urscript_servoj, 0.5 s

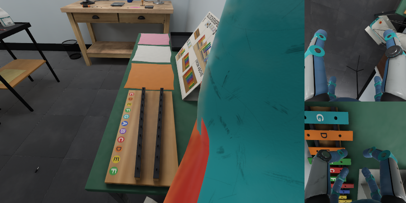R joints -1 101 -95 120 -18 -20 122, -12 -531 82, 0 -1 -100, 96 -28 0, 44, tips 0 -29 123, 29 0 123, 0 29 123, -29 0 123. L joints 89 60 -59 88 -79 107 -41, 485 271 509, 0 -1 -100, 0 -100 1, 126, tips 0 73 123, 73 0 123, 0 -73 123, -73 0 123. Torso joints 647. Base. Head -60 45. Camera 116 -70 424, 35 -61 -71, -87 -50 0
servoj([-0.0240, 1.7619, -1.6550, 2.0902, -0.3116, -0.3554, 2.1312]) # right
rq_move(165) # right
set_thumb([0.000, -0.029, 0.123]) # right
set_index([0.029, 0.000, 0.123]) # right
set_middle([0.000, 0.029, 0.123]) # right
set_ring([-0.029, 0.000, 0.123]) # right
servoj([1.5500, 1.0549, -1.0321, 1.5367, -1.3751, 1.8722, -0.7084]) # left
rq_move(0) # left
set_thumb([0.000, 0.073, 0.123]) # left
set_index([0.073, 0.000, 0.123]) # left
set_middle([0.000, -0.073, 0.123]) # left
set_ring([-0.073, 0.000, 0.123]) # left
set_torso([0.647])
set_base([0.000, 0.000, 0.0000])
set_head([-1.0475, 0.7838])

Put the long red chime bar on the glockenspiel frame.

servoj([-0.3180, 1.7275, -1.3246, 1.7901, -0.7435, -0.0921, 2.5604]) # right
rq_move(164) # right
set_base([0.000, 0.000, -0.0004])
set_head([-1.0474, 0.7825])
